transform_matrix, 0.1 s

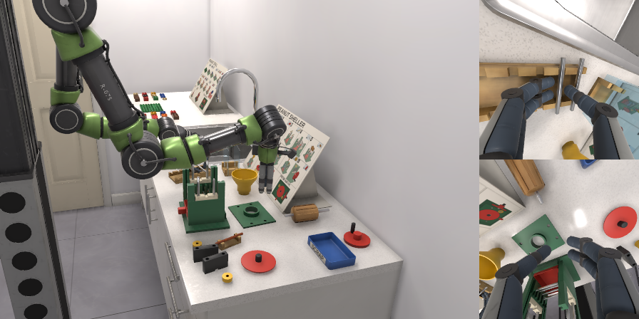R 578 -169 151, 0 0 -100, -41 -91 0, 24, tips 0 -21 145, 12 20 147, -12 20 147. L 487 274 29, 33 8 -94, 91 22 34, 15, tips 0 16 146, 12 -16 147, -12 -15 147. Base. Camera 124 -1182 709, 31 86 -39, 94 -33 3
right matrix: 0.913 -0.407 -0.004 0.578 -0.407 -0.913 0.000 -0.169 -0.003 0.002 -1.000 0.151; gripper: 0.024; thumb: 0.000 -0.021 0.145; index: 0.012 0.020 0.147; middle: -0.012 0.020 0.147
left matrix: -0.230 0.914 0.334 0.487 0.973 0.216 0.078 0.274 -0.001 0.343 -0.939 0.029; gripper: 0.015; thumb: 0.000 0.016 0.146; index: 0.012 -0.016 0.147; middle: -0.012 -0.015 0.147
base: 0.000 0.000 0.000

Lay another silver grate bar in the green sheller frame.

right matrix: 0.913 -0.407 -0.004 0.578 -0.407 -0.913 0.000 -0.170 -0.004 0.001 -1.000 0.151; thumb: 0.000 -0.020 0.145
left matrix: -0.230 0.914 0.334 0.487 0.973 0.214 0.082 0.274 0.003 0.343 -0.939 0.029; gripper: 0.004; thumb: 0.000 0.010 0.146; index: 0.012 -0.010 0.147; middle: -0.012 -0.009 0.147
